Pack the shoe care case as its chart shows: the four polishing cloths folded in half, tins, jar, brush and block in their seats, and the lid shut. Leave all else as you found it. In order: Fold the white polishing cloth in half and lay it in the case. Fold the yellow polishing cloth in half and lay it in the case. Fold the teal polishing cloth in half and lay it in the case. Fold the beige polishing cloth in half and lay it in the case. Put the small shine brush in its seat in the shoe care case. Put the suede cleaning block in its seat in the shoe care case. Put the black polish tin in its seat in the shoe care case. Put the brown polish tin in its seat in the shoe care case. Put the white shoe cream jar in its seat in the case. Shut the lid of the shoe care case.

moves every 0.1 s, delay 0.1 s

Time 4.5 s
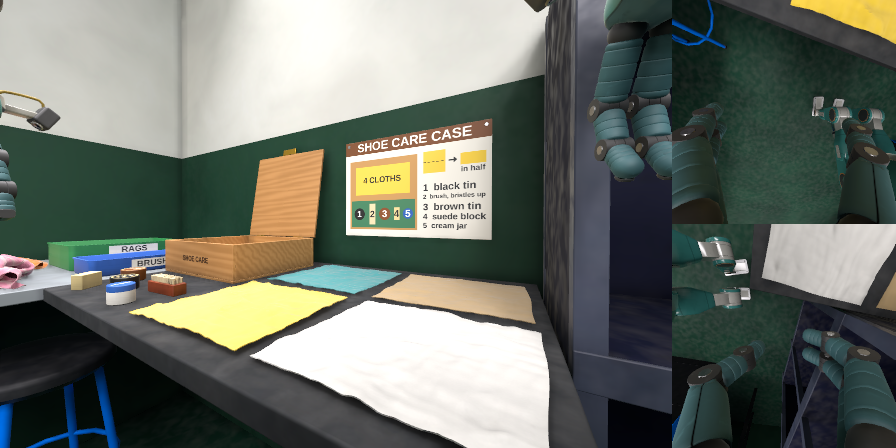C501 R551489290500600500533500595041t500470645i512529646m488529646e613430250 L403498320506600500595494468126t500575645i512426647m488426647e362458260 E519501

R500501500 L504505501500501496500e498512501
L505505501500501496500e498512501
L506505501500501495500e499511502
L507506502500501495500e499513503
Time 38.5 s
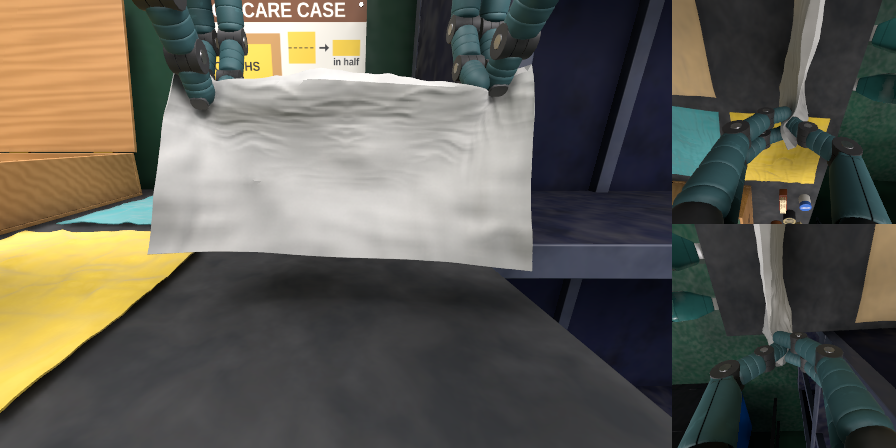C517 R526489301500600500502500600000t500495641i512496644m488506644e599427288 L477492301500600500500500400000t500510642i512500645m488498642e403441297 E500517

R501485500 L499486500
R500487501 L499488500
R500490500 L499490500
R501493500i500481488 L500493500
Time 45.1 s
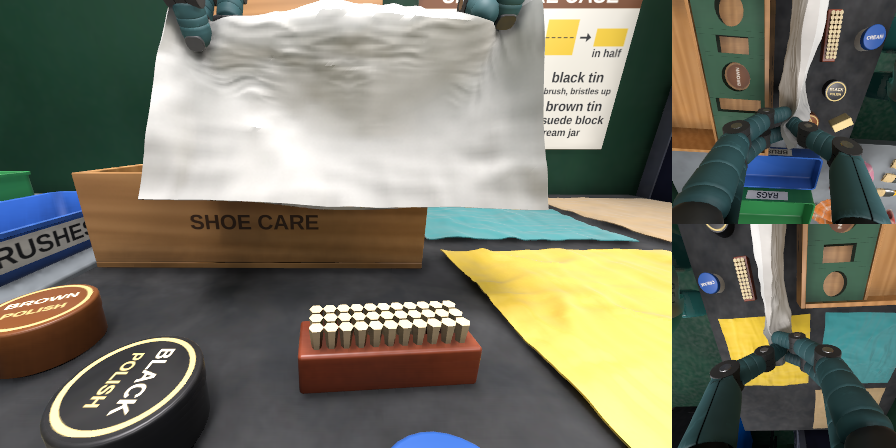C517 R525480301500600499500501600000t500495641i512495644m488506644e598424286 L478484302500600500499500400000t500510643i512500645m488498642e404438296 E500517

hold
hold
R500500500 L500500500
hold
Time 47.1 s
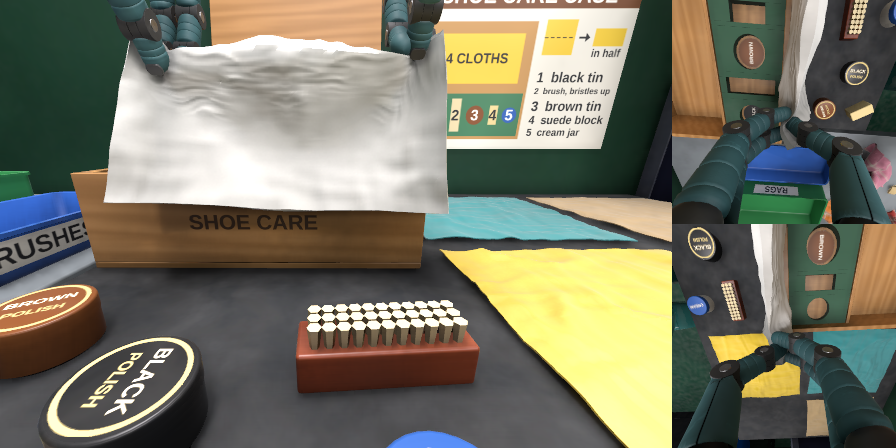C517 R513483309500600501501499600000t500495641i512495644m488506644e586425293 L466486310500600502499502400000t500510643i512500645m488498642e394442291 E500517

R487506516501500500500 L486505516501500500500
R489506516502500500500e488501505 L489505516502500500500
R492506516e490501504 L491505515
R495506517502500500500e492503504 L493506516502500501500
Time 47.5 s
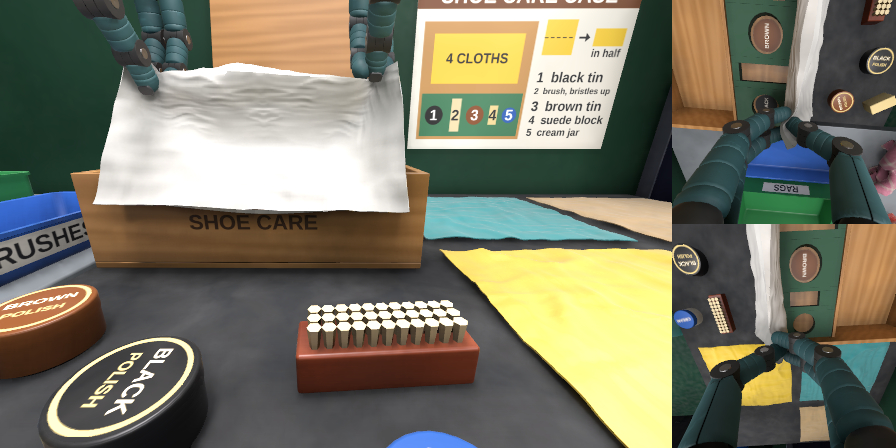C517 R507485316500600503501497600000t500495641i512495643m488506644e580426297 L460488317500600504499504400000t500510643i512500645m488498642e390444289 E500517

R497507518502500500500 L496506517e501500501
R499506518502500500500 L498506518502500500500
R501506518503500500500 L499506518503500500500
R501507519503500500500 L500507519504500500500
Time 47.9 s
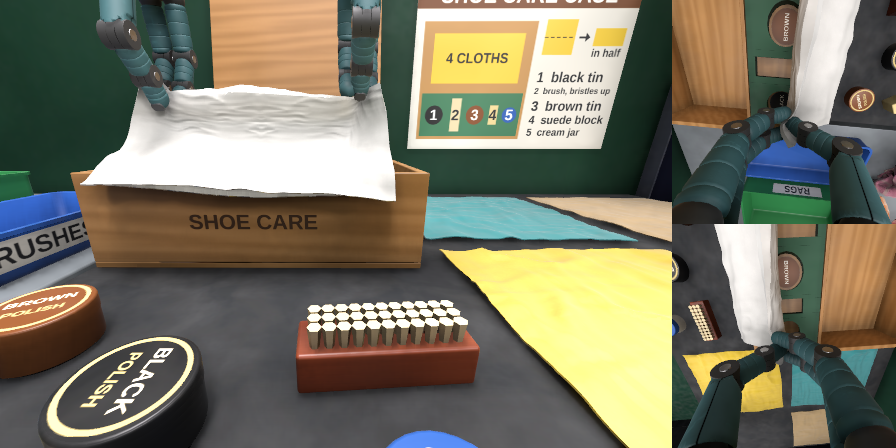C517 R505488324500600506501494600000t500495641i512495644m488506644e576427298 L458491324500600506499506400000t500510643i512500645m488498642e390445290 E500517

R501508521503500500500 L500506520504500500500
R501508521504500500500 L500507520503500500500
R502508521504500500500 L500508520503500500500
R502508521503499500500 L500508520504500500500
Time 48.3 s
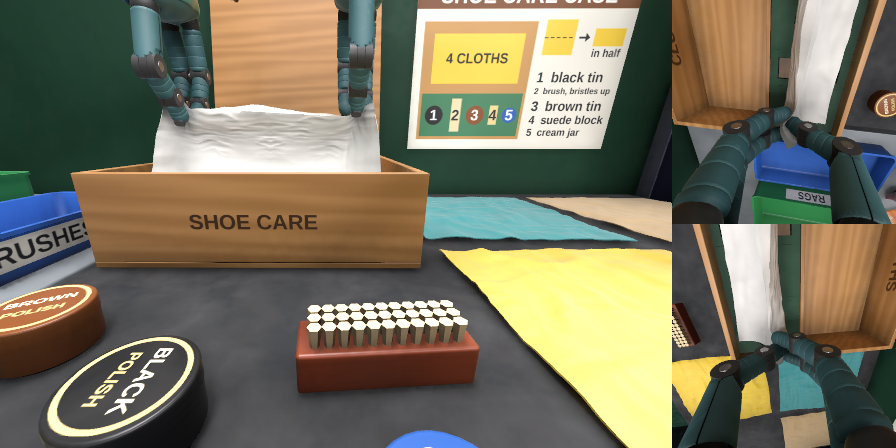C517 R505491332500599511501489599000t500495641i512495644m488506644e575430300 L458494333500599510499510401000t500510643i512500645m488498642e392447292 E500517

R501509521503500499500 L500508520504500500500
R501509521504500499500 L500509520503500500500
R501509520504500500500e496503502 L499509519503500500500
R502510520503500500500 L500509519504500500500
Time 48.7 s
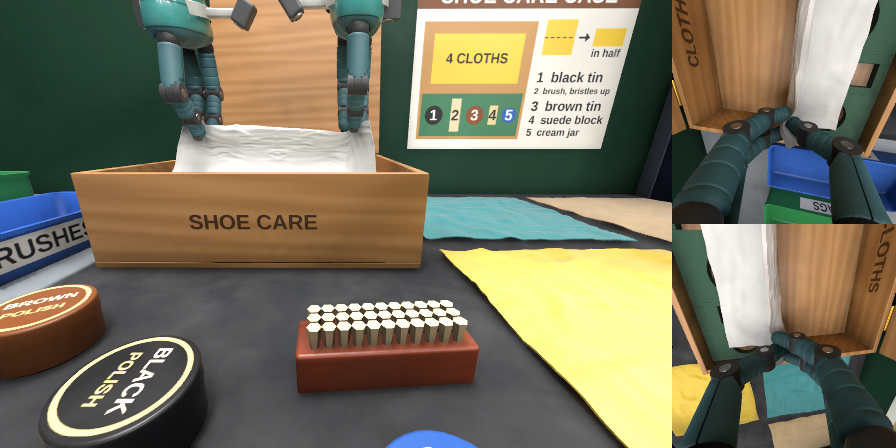C517 R505495342500599515501485599000t500495641i512495644m488506644e573433302 L458498342500599515499515401000t500510643i512500645m488498642e394450294 E500517

R502510519503500500500 L500509518504500500500
R501511519504500500500 L500510518503500500500
R501512519504500499500 L499511518503500500500
R502512518503500499500 L500512517504500500500
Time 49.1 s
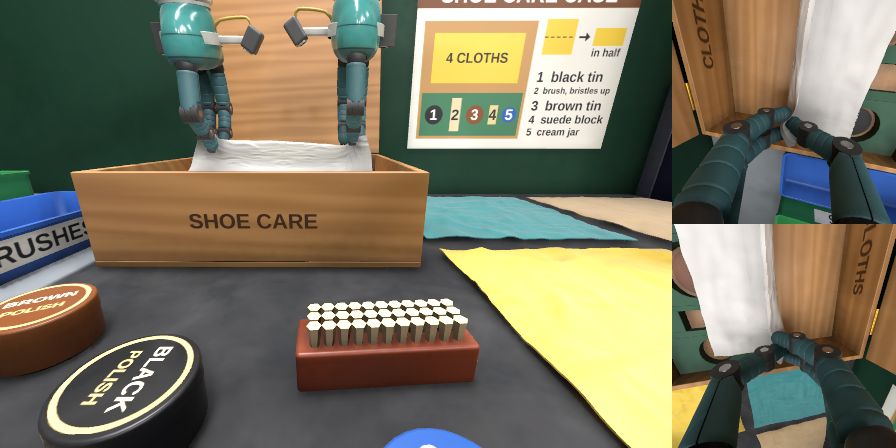C517 R505499350500598520501480598000t500495641i512495644m488506644e571436304 L458502350500598520499520402000t500510643i512500645m488498642e396452296 E500517

R502512518503500500500 L500512516504500500500
R502513517504500500500 L500513515503500500500e505503504
R502514516504500500500 L499513515503500500500
R501514515503500500500t500521487 L500513513504500500500
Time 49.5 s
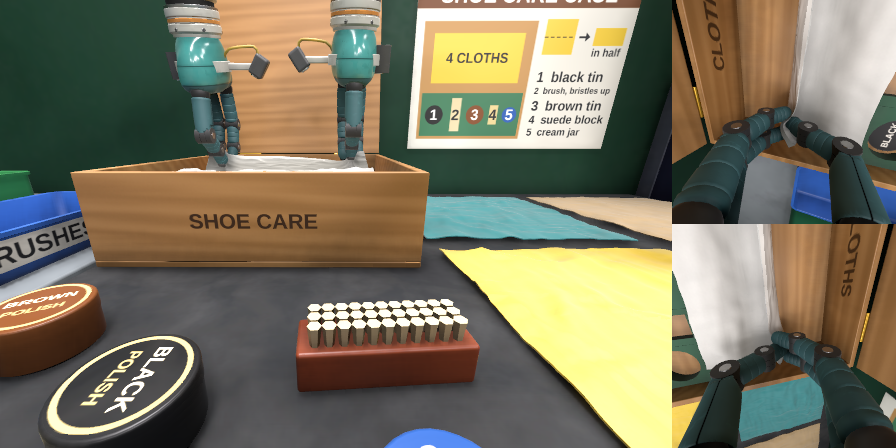C517 R506504358500597525501475597000t500495641i512495644m488505644e569440305 L459507357500597524499524403000t500510643i512500645m488498642e398455298 E500517

R501515513503500500500 L500513511503500500500
R502512511 L500510509502500500500
R502508508502500499500 L500507506502500500500
R502504504 L500504503
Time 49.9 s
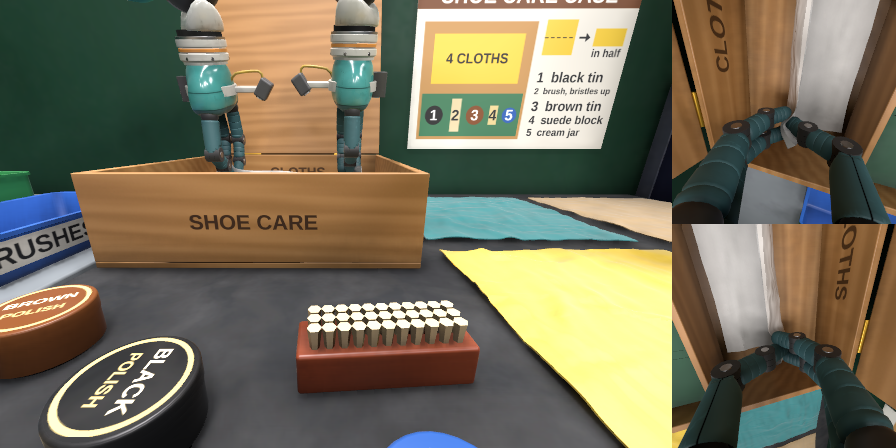C517 R505510363500596528501472596000t500496641i512495644m488505644e568444307 L459513362500596528500528404000t500510643i512500645m488498642e399457299 E500517

hold
R502501501
hold
hold
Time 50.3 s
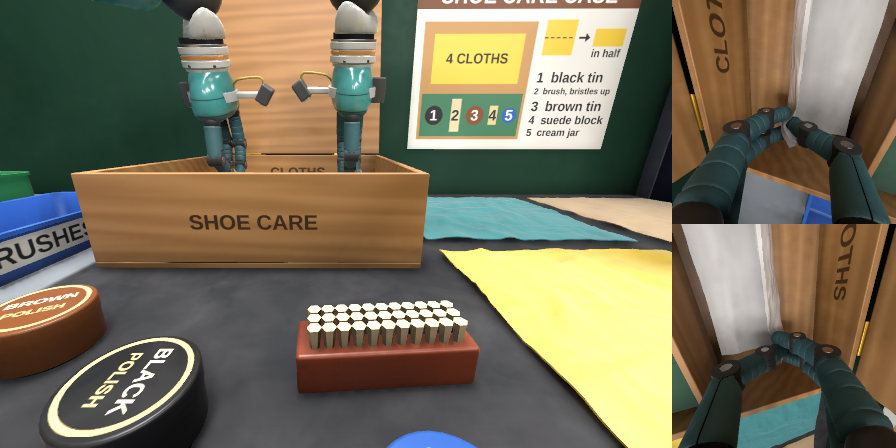C517 R506511364500596529501471596000t500496641i512495644m488505644e567444307 L459514363500596529500529404000t500510643i512500645m488498642e399458299 E500517

R502502501 L500501501
R502504503 L500503502501500500500
R502506505 L500505504
R502507506 L500506504
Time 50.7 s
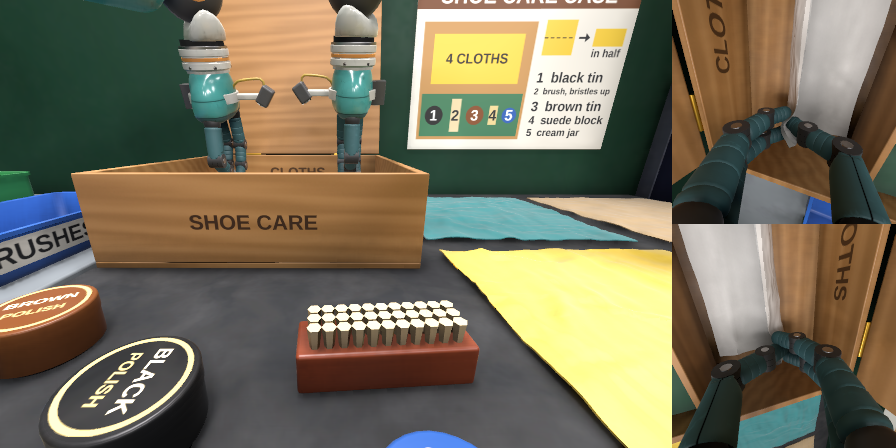C517 R506512365500596529501471596000t500496641i512495644m488505644e567445307 L459514364500596529500529404000t500510643i512500645m488498642e399458299 E500517

R502509507501500500500 L500507505501500500500
R502510508e497503501 L500508505
R502510508 L500508505501500501500
R501509507501500499500 L499508505
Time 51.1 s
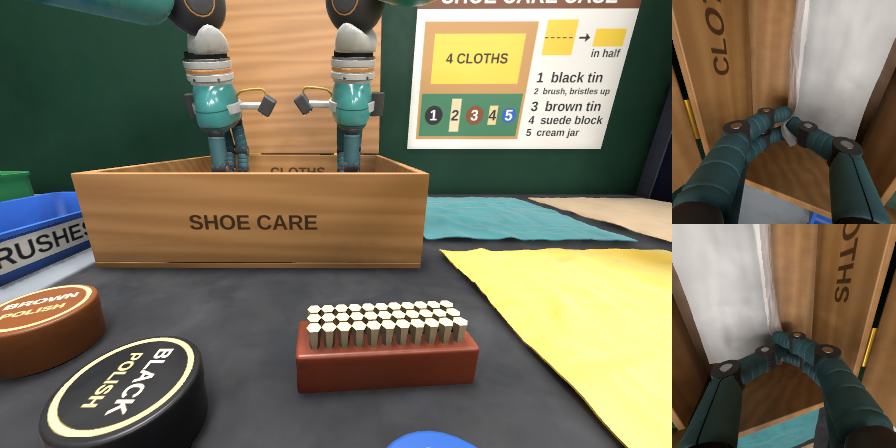C517 R506516368500595530501470595000t500496641i512495644m488505644e566447308 L459517366500595530500530405000t500510643i512500645m488498642e400460300 E500517

R502511507 L500508505501500500500
R502511507 L500508505
R502510506501500500500 L500507505501500500500
R502509506502500500500 L500506504
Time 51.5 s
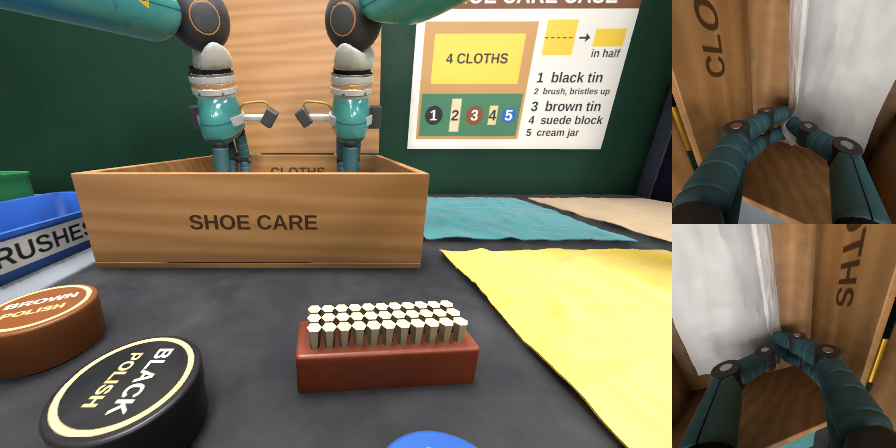C517 R505520371500595531501469595000t500496641i512495644m488505644e564450309 L459521368500595531499531405000t500510643i512500645m488498642e401462301 E500517

R502508505 L500505503501500500500
R502506504 L500504502
Ri500482489
hold
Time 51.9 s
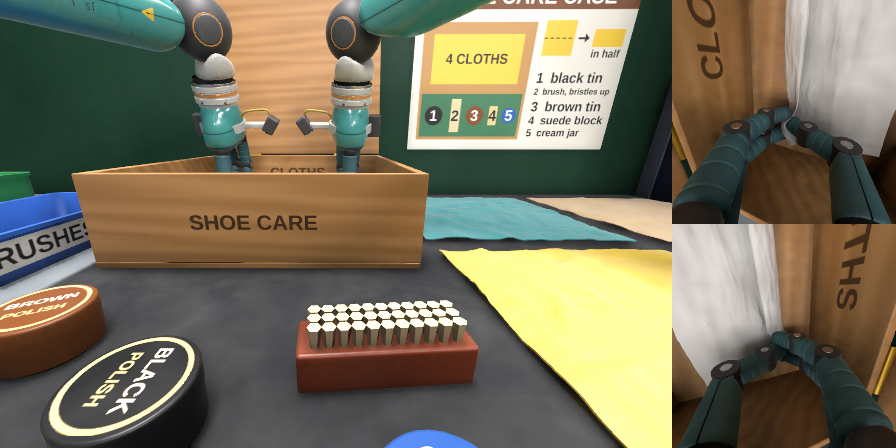C517 R505522373499595532501468595000t500496641i512495643m488505644e563452309 L459523369500595533499533405000t500510643i512500646m488498642e401463301 E500517

R503505501 L500501500
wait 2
L500500501501500500500
R502505501501500499500 L500500502
R502505501502500498500 L500500504502500499500
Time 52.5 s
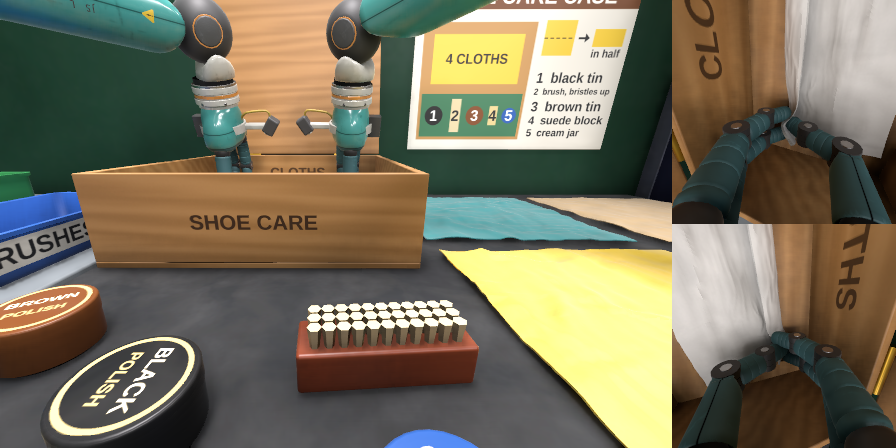C517 R505522373499595532501468595000t500496641i512495643m488505644e563452309 L459523369500594533499533406000t500510642i512500646m488498642e401463301 E500517

R503505501502500498500 L500499505
R503504500502500499500 L500498505502500500500
R503504501502500499500 L501498505502500500500
R503504501502500499500 L501499504502500500500
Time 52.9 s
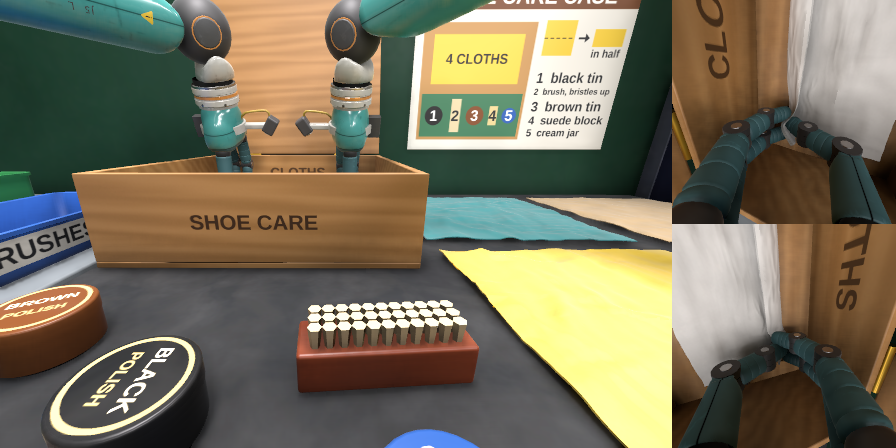C517 R505522372500594535500465594000t500496641i512495643m488505644e564451309 L459523371500593536499536407000t500510643i512500646m488498642e401463301 E500517

L500499503
R503504501501500499500 L500500502501500500500
hold
hold
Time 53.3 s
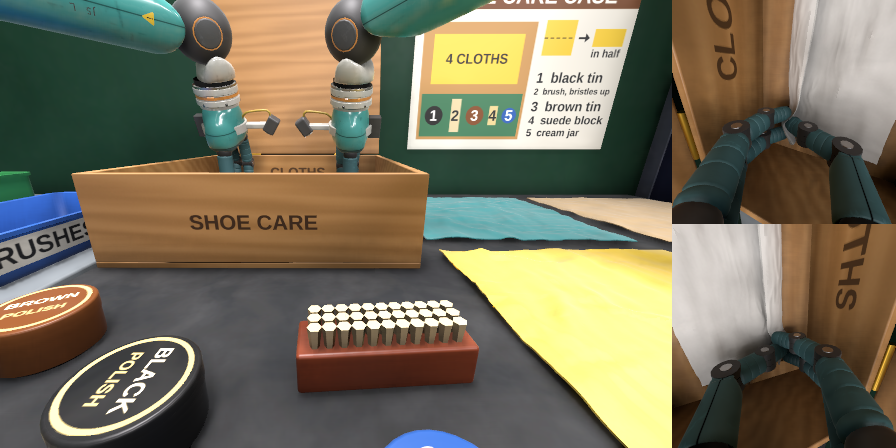C517 R505522372500593538500462593000t500496641i512495643m488505644e564451309 L459523372500593538499538407000t500510643i512500645m488498642e401463301 E500517

hold
R500500500500500500500
hold
R501502501
hold
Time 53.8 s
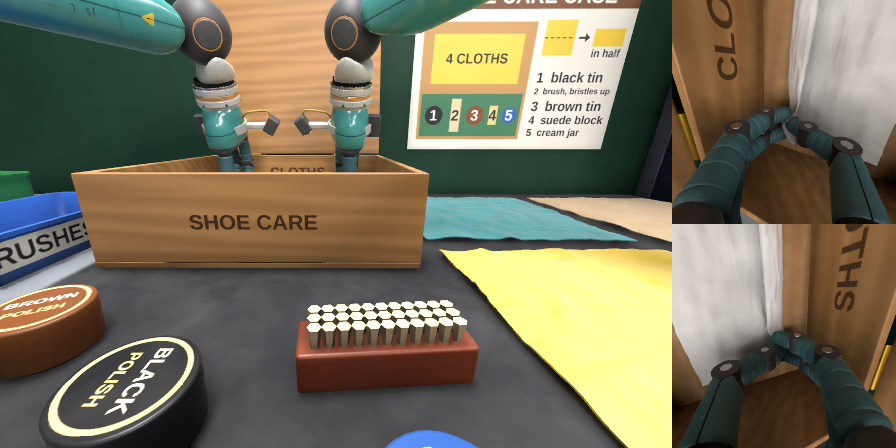C517 R505521372500593538500462593000t500496641i512495644m488505644e565450309 L459523372500593538499538407000t500510643i512500645m488498642e401463301 E500517

hold
hold
R500500500500500500500
hold
hold
hold
R500500500
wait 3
R502503501500500499500 Lt500478488i500522488m500511494
R504505501t500513493i500491494m500488494 Lt500481490i500520489m500509495
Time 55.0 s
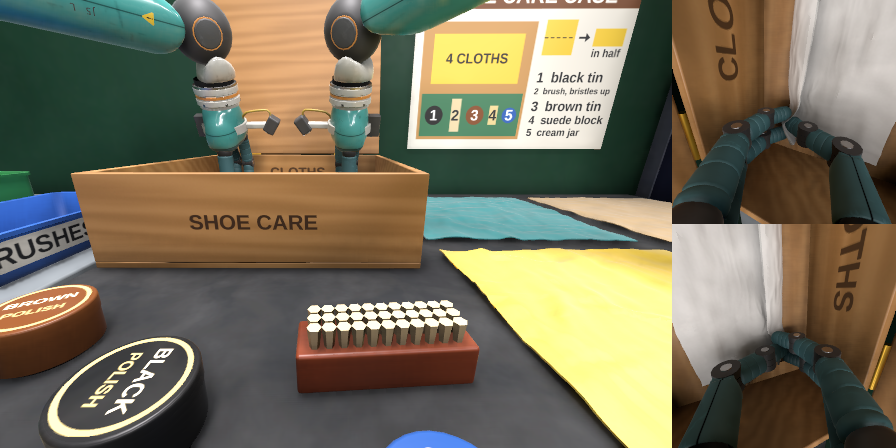C517 R505521372500593538500462593000t500496641i512495644m488505644e565450309 L459523372500593538499538407000t500510643i512500645m488498642e401463301 E500517

R504503501500501499500t500500501i500507500m500499499 L500499500t500486494i500513493m500505498
R503502501t500492504i500517503m500507502 L500498500501500500500t500497500i500497499m500495502
R502500501t500486504i500521503m500511502 L500497500t500505503i500486501m500487504
R501497501501500499500t500486505i500519504m500508502 L500495500i500486501
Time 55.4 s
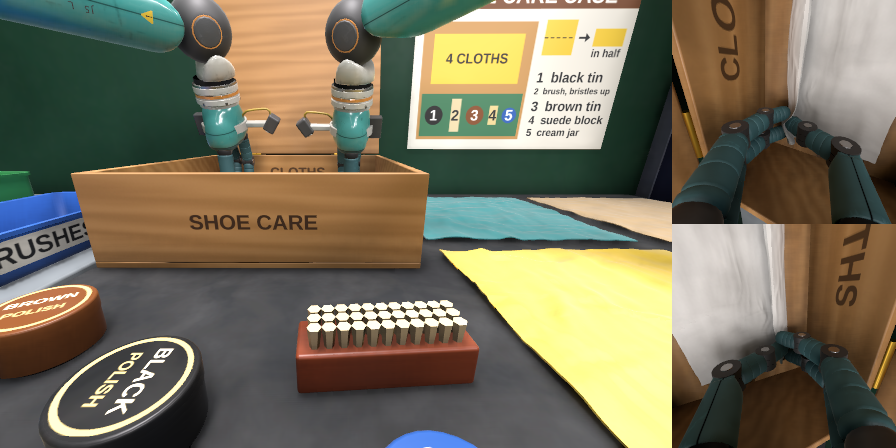C517 R506522373501593538501462593000t500494643i512503644m488509645e565451309 L459522372500592539499539408000t500510643i512497646m488495644e401463301 E500517

R500493501502500500500t500490502i500515502m500508501 L500493501501500500500t500510502i500484500m500488502
R499491502i500506500m500504500 L500492501t500505500i500493500m500495501
R499489503501500500500i500501500 L500490501501500500500t500504500i500496500m500496500
R499488502 L500488501
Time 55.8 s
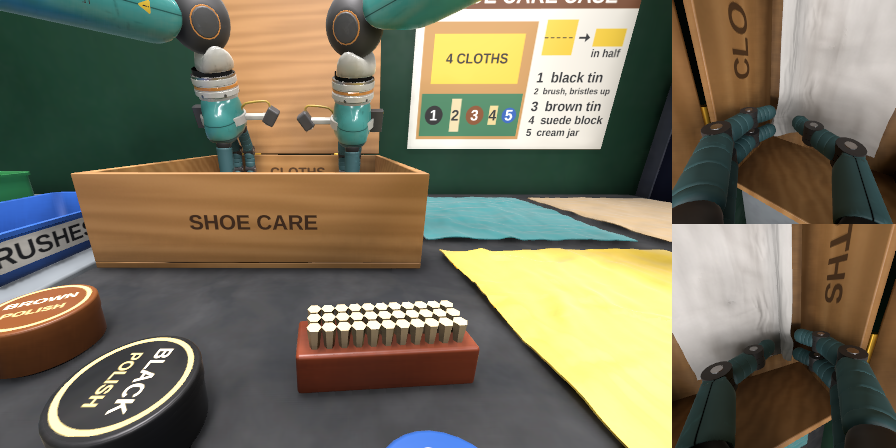C517 R506519373501592540501460592020t500481646i512519647m488517647e565449309 L459519373500592540499540408018t500518645i512483646m488483647e401462301 E500517

R500488500i500499500 L500487500m500499500
R500488499499500500500 L501487499499500500500
R500489498498500500500 L501488498498500500500
R500491498498500500500 L500490497
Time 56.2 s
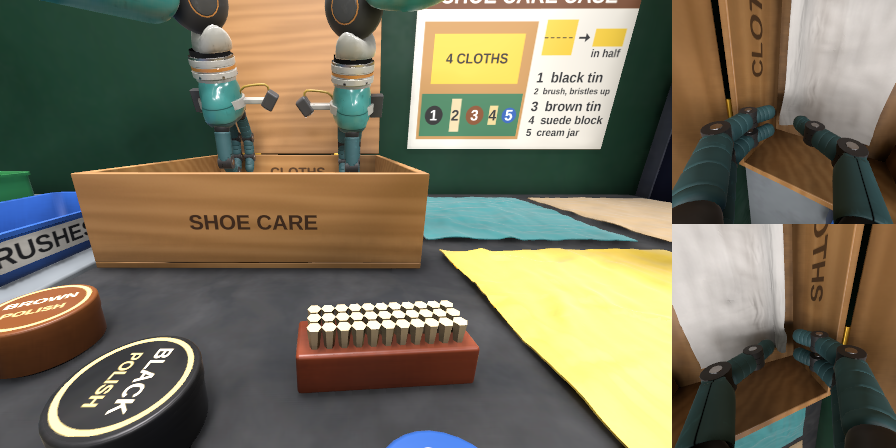C517 R506514373501592539501461592020t500480646i512518647m488518646e565447308 L459513373500592539499539408020t500519646i512482646m488482647e401459301 E500517

R500493497 L500492497499500500500
R500495497499500500500 L500494498
L500496499
hold
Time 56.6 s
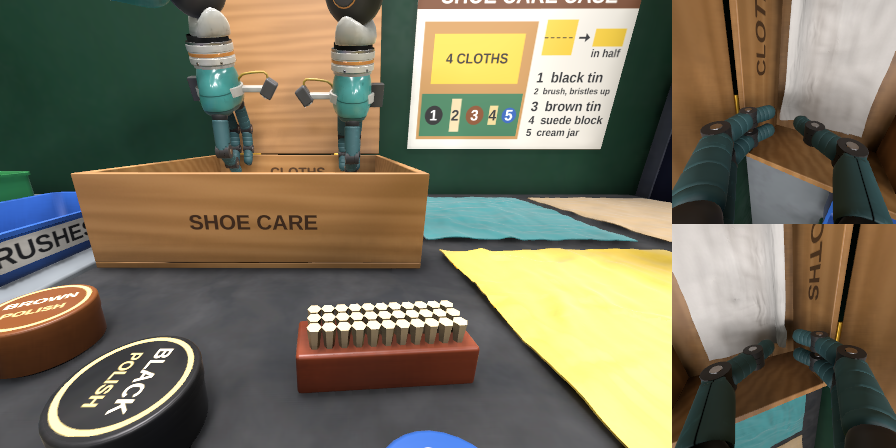C517 R506511372501593537500463593020t500480646i512518647m488518646e565446308 L459510371500593538499538407020t500519646i512482646m488482647e401458300 E500517

hold
R500500500
R500499499i500501500m500501500 L500499499i500499500m500499500
R500491497499500500500 L500493497499500500500
R500482493498500500500t500498500i500502500m500502500e502488496 L501484494498500500500t500502500i500498500m500498500
R501473488498500501500e506482494 L501476488497500500500
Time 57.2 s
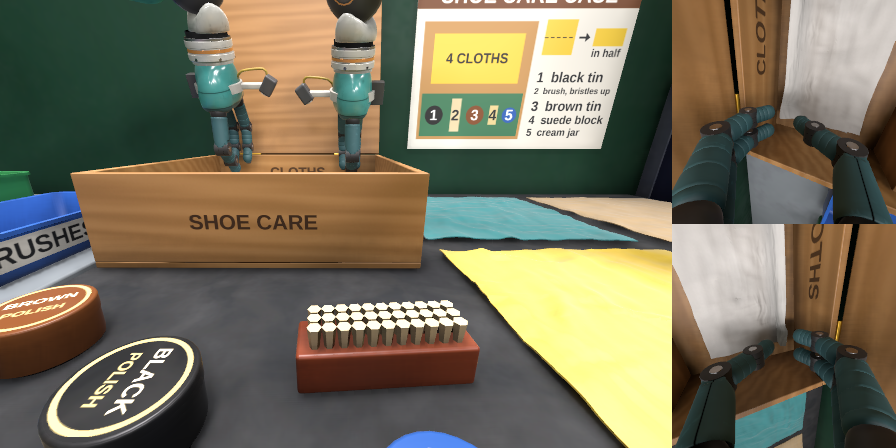C517 R506509371501593537500463593021t500480646i512518647m488518646e566445307 L459508371500593537499537407020t500519646i512482646m488481647e401457300 E500517

R503470483497500501500t500497500i500503500m500503500 L501472483496500500500t500503500i500497500m500497500
R504473479495500500500 L501476479495500500500m500498500
R505482475494500500500t500497500i500503500m500503500 L503483476494500500500t500503500i500497500m500497500
R508488471495500500500 L507488472494500499500
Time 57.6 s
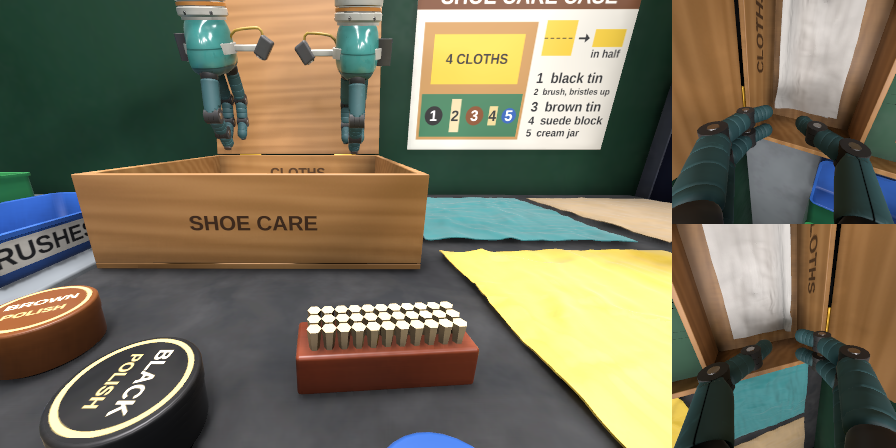C517 R507498364500595532501468595026t500478646i512521647m488521647e569438305 L459498364500595532499532405026t500522646i512479646m488479647e400452299 E500517

R512492467494500500500t500498500i500503500m500503500 L512491467494500499500t500503500i500497500m500497500
R515493463494500500500e524489489 L516494463494500500500m500498500
R518495461494500500500t500497500i500503500m500503500e524489488 L518496461494500500500t500503500i500497500m500497500
R519496461494500500500e524492488 L520497460494500500500t500502500m500498500
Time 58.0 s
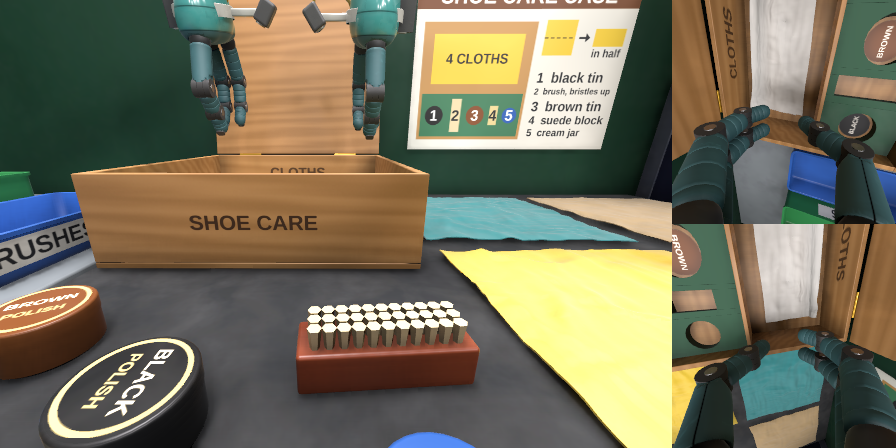C517 R512493349500597524501476597031t500475646i512524647m488524647e578433301 L464493349501597524499524403032t500525646i512476646m488476647e399449297 E500517

R519497461494500500500i500502500m500502500e525495488 L521498461494500500500t500502500i500498500m500498500
R518499462494500500500e523496488 L519499463494500500500
R517501463494500500500t500498500i500502500m500502500 L518500463494500500500t500502500i500498500m500498500
R517502465495500500500 L518502464494500500500e508494503
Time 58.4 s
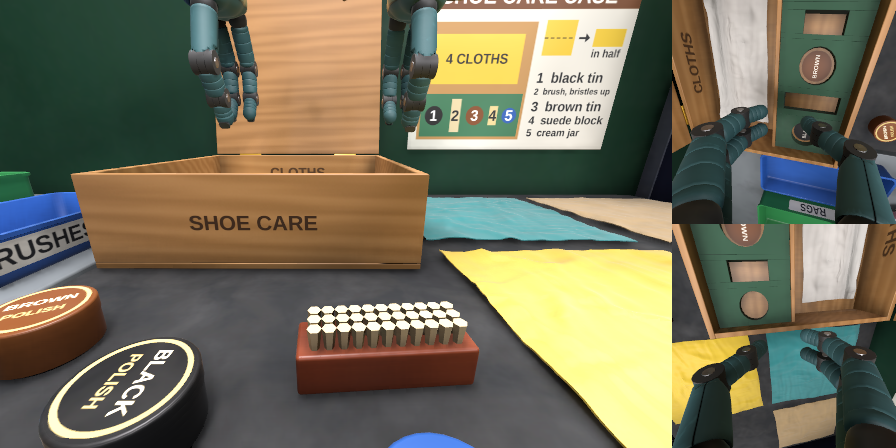C517 R520492332500599516501484599036t500473646i512526647m488526647e589430295 L472493331500599516499516401036t500527646i512474647m488474647e401447298 E500517

R518503464495500500500t500498500i500502500m500502500 L519504464495500500500t500502500i500498500m500498500
R519504464494500500500 L519505464495499500500
R518505465494500499500t500498500i500502500m500502500 L519505466495499499500t500502500i500498500m500498500
R517507467495499499500 L518506468495500499500
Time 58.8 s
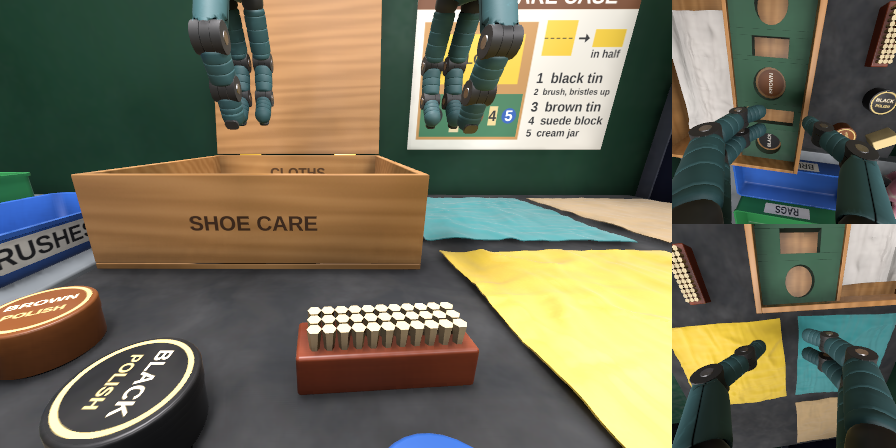C517 R528494315499600509501491600040t500471646i512528647m488528647e599431289 L480494315500600508500508400040t500529646i512472647m488472647e405445300 E500517

R516507471496499500500 L517507470496500500500i500498500
R513506477497500500500m500501500e513500488 L514507476497500500500i500499500m500499500
R510505483497500500500 L510505483497500500500
R505502491 L504503491
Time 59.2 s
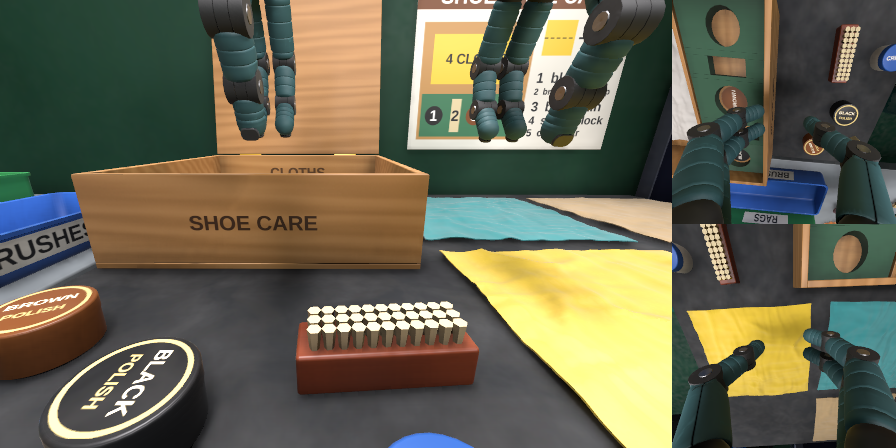C517 R535497302500600503500497600043t500469646i512529647m488529647e607431284 L487497302500600503500503400043t500531646i512470647m488471647e411445303 E500517

hold
L500500500
hold
hold
B499497500
